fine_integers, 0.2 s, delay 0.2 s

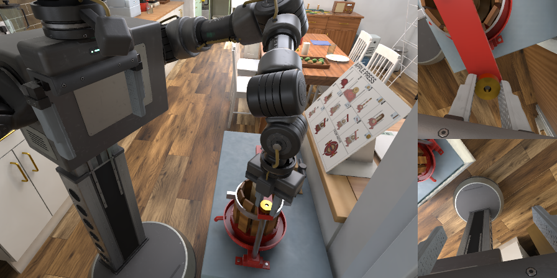R 341 -184 1316, 0 0 -100, 0 -100 0, 110. L 536 38 1039, 0 0 -100, 99 -17 0, 29. Base. Camera 607 -345 1502, -42 68 -60, 85 53 1
34082,-18368,131590,-31387,8,-26,11000,53570,3806,103892,23988,20278,32,2885,0,0,0

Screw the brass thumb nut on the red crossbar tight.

34112,-18331,131591,-31391,0,-21,11000,53618,3888,103873,29829,9807,3,0,7,0,-1
